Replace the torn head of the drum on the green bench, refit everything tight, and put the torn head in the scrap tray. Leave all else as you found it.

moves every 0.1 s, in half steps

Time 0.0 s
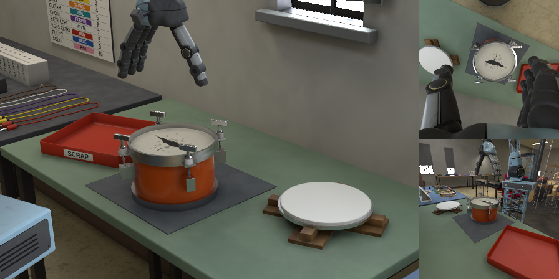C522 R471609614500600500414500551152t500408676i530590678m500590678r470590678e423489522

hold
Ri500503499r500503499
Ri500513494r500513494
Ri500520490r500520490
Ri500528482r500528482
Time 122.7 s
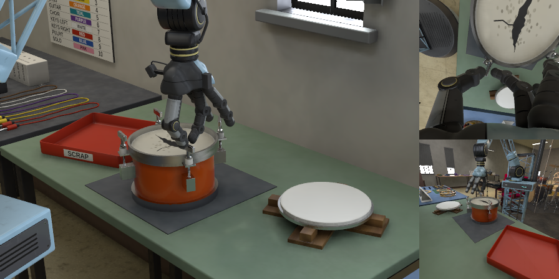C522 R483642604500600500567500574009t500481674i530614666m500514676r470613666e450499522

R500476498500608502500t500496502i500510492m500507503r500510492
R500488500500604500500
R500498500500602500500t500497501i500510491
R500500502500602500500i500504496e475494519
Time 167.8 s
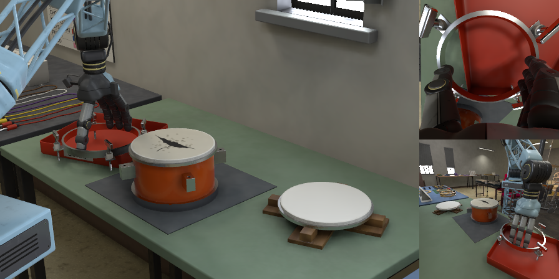C522 R420675692501600501545499589152t500409676i530584680m500587678r470584679e437545593

R500502498
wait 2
R500500498t500503500i500500499m500497500r500499499
R500498498t500504500i500499499m500496500r500497499
Rm500496499
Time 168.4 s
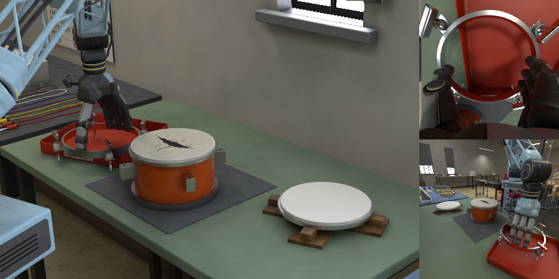C522 R420674692501600501545499589151t500410676i530584679m500584679r470583678e437545593

R500496500t500504500i500497499m500496500r500497500
Rt500504500i500497499m500497500
Rt500504499r500499500
R500498500t500504500
R500496500t500510502i500494501m500494501r500493501
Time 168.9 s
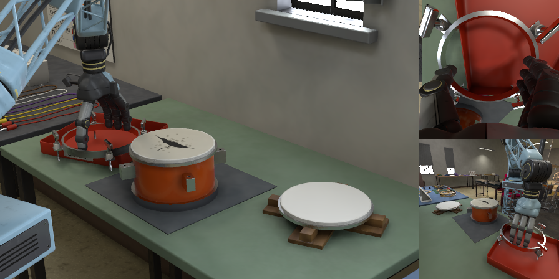C522 R420674692501600501545499589140t500417676i530580678m500581678r470580678e437545593

R500494500498500502500t500500499i500500501m500499500r500500499
Rt500503501i500498501m500498501r500499501
R502494502t500497499i500503500m500502500r500503500e508504499
R500490500i500501499m500502499r500502500e506500499
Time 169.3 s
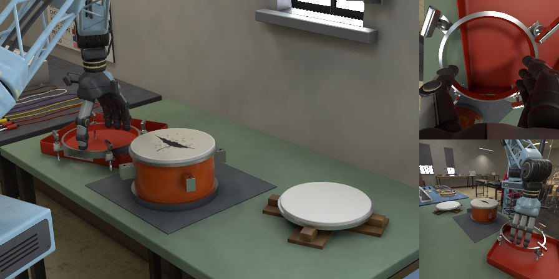C522 R420673692500600500545500589135t500420677i530578679m500578679r470578678e438545593

R500482500
R500472500
R500460500
R500452500
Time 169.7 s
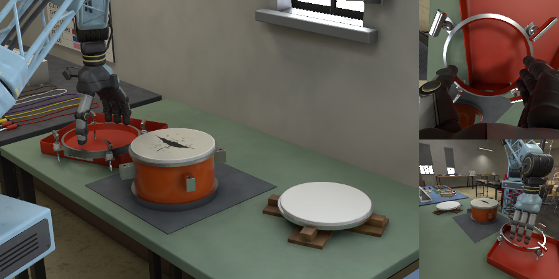C522 R420669692500600500545500589138t500418676i530579678m500580678r470580678e438543592

R500454500
R500466498
R500480500
hold
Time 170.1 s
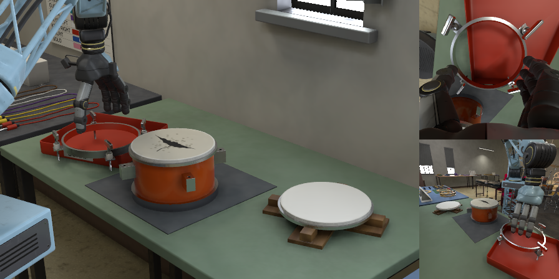C522 R420661692500600500545500589139t500418676i530579678m500580678r470580678e437539589

hold
hold
hold
R500486498t500497500i500503500m500503500r500503500
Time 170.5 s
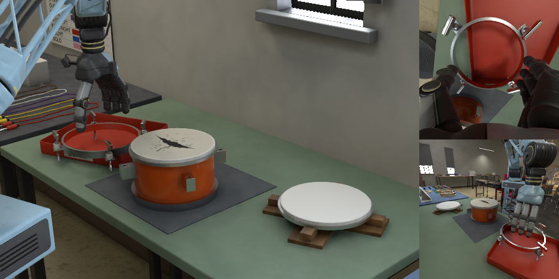C522 R420661692500600500545500589139t500418676i530579678m500580678r470580678e437539590

R500468500t500493500i500507500m500506500r500506500
R502446500t500493501i500507501m500509500r500508500
R505436495t500492500i500510499m500510499r500510499e502474479
R518430478t500491497i500511497m500510497r500511497e510462466
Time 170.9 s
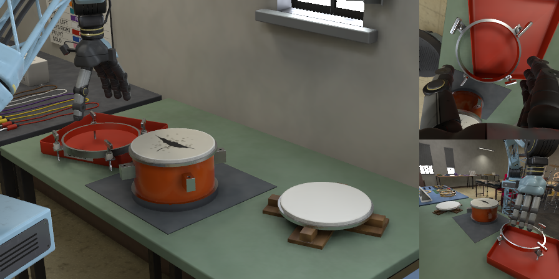C522 R420650691500600500545500589152t500409676i530590678m500591677r470591678e437535587

R535434457t500487493i500512494m500511495r500511494e520454452
R557452437t500486492i500512493m500511493r500511493e529448438
R571476422t500485491i500512492m500512492r500512492e536452432
R578494414t500486490i500512491m500512491r500512491e538456432
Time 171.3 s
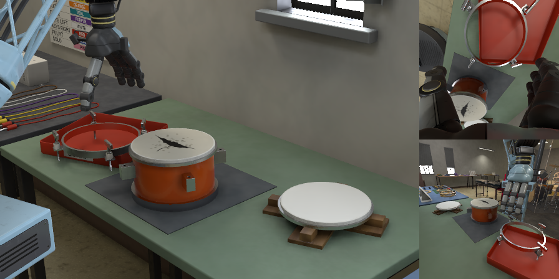C522 R432642678500600501545499589152t500394668i530604670m500604670r470604670e442525575

R577498412t500487489i500512491m500513491r500513491e536460432
R577500412t500488489i500513492m500513492r500513492e532462433
R577500412i500509494r500509494e530466433
R579500412t500494495e528470434
